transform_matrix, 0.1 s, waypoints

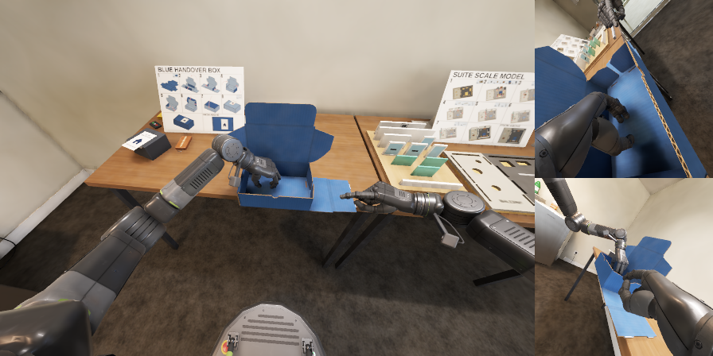R 434 -248 858, 17 57 -80, 34 73 59, 0, tips 33 78 95, 29 110 121, 6 40 64, -10 37 59, -22 37 55. L 540 41 818, 15 0 -99, -15 99 -2, 30, tips 14 -25 124, 23 -69 125, 6 -69 126, -10 -40 66, -21 -39 59. Base. Head 4 43. Camera 115 5 1327, 67 5 -74, 6 -100 -1
right matrix: -0.924 0.343 0.169 0.434 0.375 0.730 0.571 -0.248 0.073 0.591 -0.804 0.858; gripper: 0.000; thumb: 0.033 0.078 0.095; index: 0.029 0.110 0.121; middle: 0.006 0.040 0.064; ring: -0.010 0.037 0.059; little: -0.022 0.037 0.055
left matrix: -0.978 -0.147 0.151 0.540 -0.148 0.989 0.004 0.041 -0.150 -0.018 -0.989 0.818; gripper: 0.030; thumb: 0.014 -0.025 0.124; index: 0.023 -0.069 0.125; middle: 0.006 -0.069 0.126; ring: -0.010 -0.040 0.066; little: -0.021 -0.039 0.059
base: 0.000 0.000 0.000
head: 0.065 0.748

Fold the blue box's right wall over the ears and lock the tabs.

right matrix: -0.822 0.334 0.461 0.409 0.569 0.475 0.671 -0.262 0.005 0.814 -0.581 0.785; index: 0.029 0.111 0.120
left matrix: -0.979 -0.147 0.140 0.538 -0.144 0.989 0.029 0.043 -0.142 0.008 -0.990 0.805; gripper: 0.038; thumb: 0.015 -0.024 0.124; index: 0.026 -0.086 0.126; ring: -0.010 -0.040 0.067; little: -0.021 -0.039 0.058
base: 0.001 0.000 0.000
head: 0.059 0.740
